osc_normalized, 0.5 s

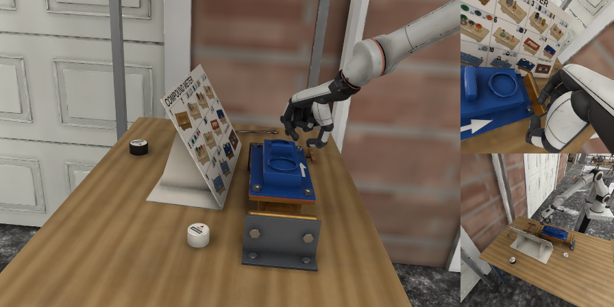R 490 -622 124, 2 -4 -100, 58 -82 4, 13, tips 24 43 155, 24 92 157, 9 61 102, -15 58 89, -31 56 80. Base. Camera 827 329 516, -14 -91 -40, -99 12 6

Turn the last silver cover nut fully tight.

[-0.003, 0.004, 0.041, 0.009, 0.006, 0.021, 0.81, 0.000, 0.000, 0.000, 0.000, 0.000, 0.000, 0.000, 0.000, 0.000, 0.001, -0.011, 0.021, 0.006, 0.000, 0.020, 0.000, 0.000, 0.000]
